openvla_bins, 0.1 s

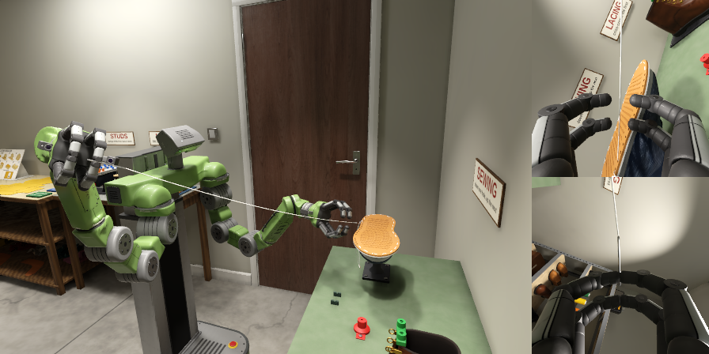R -295 -29 537, 65 15 -74, 26 -97 3, 0, tips 18 -7 130, 18 6 130, -18 5 131, -18 -6 130. L 265 149 1058, 65 15 -74, -21 98 1, 22, tips 18 19 130, 18 -19 131, -18 -19 131, -18 19 130. Base. Camera 1444, -5 -97 -24

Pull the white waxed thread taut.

128 128 128 128 128 128 0 128 128 128 128 128 128 128 128 128 128 128 128 128 128 128 128 128 128 44 128 128 128 128 128 128 128 128 128 128 128 128 128 128 128
